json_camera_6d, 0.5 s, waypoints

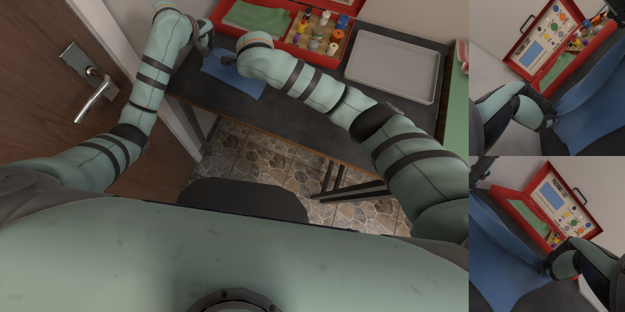R 88 -281 561, 10 12 99, 40 -91 7, 0, tips 10 44 100, 16 30 100, 3 51 104. L -78 -358 587, 10 11 99, -40 91 -6, 1, tips 12 -25 104, 17 -35 103, 4 -43 102. Base. Head 8 66. Camera 548, -2 -30 -95
{"right": {"position": [0.088, -0.281, 0.561], "rotation": [-0.910, -0.392, 0.137, 0.404, -0.912, 0.073], "gripper": 0.000, "thumb": [0.010, 0.044, 0.100], "index": [0.016, 0.030, 0.100], "middle": [0.003, 0.051, 0.104]}, "left": {"position": [-0.078, -0.358, 0.587], "rotation": [0.911, 0.390, -0.138, -0.401, 0.914, -0.063], "gripper": 0.001, "thumb": [0.012, -0.025, 0.104], "index": [0.017, -0.035, 0.103], "middle": [0.004, -0.043, 0.102]}, "base": [0.000, 0.000, 0.000], "head": [0.140, 1.152]}

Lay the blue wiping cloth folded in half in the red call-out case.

{"right": {"position": [0.106, -0.308, 0.609], "rotation": [-0.909, -0.395, 0.131, 0.412, -0.900, 0.146], "gripper": 0.000, "thumb": [0.017, 0.063, 0.088], "index": [0.014, 0.019, 0.092], "middle": [0.004, 0.042, 0.101]}, "left": {"position": [-0.059, -0.384, 0.635], "rotation": [0.910, 0.391, -0.138, -0.409, 0.902, -0.137], "gripper": 0.000, "thumb": [0.017, -0.056, 0.090], "index": [0.014, -0.019, 0.092], "middle": [0.004, -0.041, 0.100]}, "base": [0.000, 0.000, 0.000], "head": [0.140, 1.151]}
